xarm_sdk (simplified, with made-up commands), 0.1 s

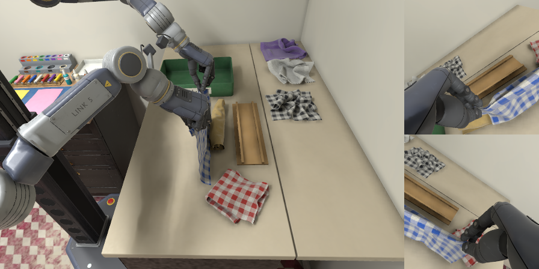R 538 -126 216, 1 14 -99, 100 6 2, 0, tips 15 37 125, 25 49 125, 7 53 126, -10 43 57, -22 42 51. L 548 97 187, 2 -14 -99, -100 7 -3, 0, tips 15 -36 126, 25 -48 125, 5 -49 125, -10 -43 56, -22 -42 51. Base. Camera 602 -599 641, -8 71 -70, 100 4 -7
right.set_servo_cartesian([537.8, -126.4, 216.5, 179.1, -8.2, 93.3])
right.set_gripper_position(0)
right.move_thumb(15.1, 37.4, 125.2)
right.move_index(25.0, 49.2, 125.4)
right.move_middle(7.2, 52.8, 126.0)
right.move_ring(-10.1, 43.1, 56.9)
right.move_little(-21.7, 41.8, 51.4)
left.set_servo_cartesian([547.9, 96.8, 186.6, -178.2, -8.0, -94.4])
left.set_gripper_position(0)
left.move_thumb(15.3, -36.0, 125.7)
left.move_index(24.9, -48.1, 125.0)
left.move_middle(4.9, -48.6, 125.2)
left.move_ring(-10.1, -43.3, 55.8)
left.move_little(-21.9, -41.9, 51.0)
base.move(0.0, 0.0, 0.0)

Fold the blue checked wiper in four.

right.set_servo_cartesian([521.1, -125.8, 201.9, 181.6, -8.1, 93.0])
right.move_thumb(16.3, 48.8, 122.0)
right.move_index(22.7, 43.5, 123.5)
right.move_middle(6.4, 47.6, 123.5)
right.move_ring(-10.4, 43.3, 56.6)
right.move_little(-21.9, 41.7, 51.6)
left.set_servo_cartesian([535.3, 97.8, 174.0, -180.3, -7.8, -94.2])
left.move_thumb(17.0, -58.8, 117.5)
left.move_index(20.9, -38.8, 121.5)
left.move_middle(5.0, -40.8, 120.5)
left.move_ring(-10.2, -43.6, 55.6)
left.move_little(-21.2, -41.0, 51.6)
